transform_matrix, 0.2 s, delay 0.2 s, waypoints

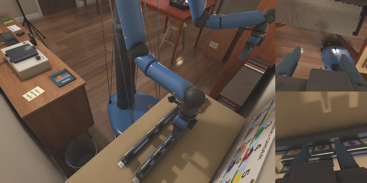R 526 -279 94, 0 1 -100, 0 -100 -1, 62. L 528 367 205, 0 0 -100, 0 -100 0, 94. Base. Camera 626 -699 739, -44 52 -73, 72 69 5
right matrix: 1.000 0.002 0.004 0.526 0.002 -1.000 0.009 -0.279 0.004 -0.009 -1.000 0.094; gripper: 0.062
left matrix: 1.000 0.000 0.000 0.528 0.000 -1.000 0.000 0.367 0.000 0.000 -1.000 0.205; gripper: 0.094
base: 0.000 0.000 0.000

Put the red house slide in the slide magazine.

right matrix: 1.000 0.003 0.012 0.526 0.003 -1.000 0.007 -0.279 0.012 -0.007 -1.000 0.094; gripper: 0.046
left matrix: 1.000 0.000 0.000 0.528 0.000 -1.000 0.000 0.366 0.000 0.000 -1.000 0.206
base: 0.000 0.000 0.001
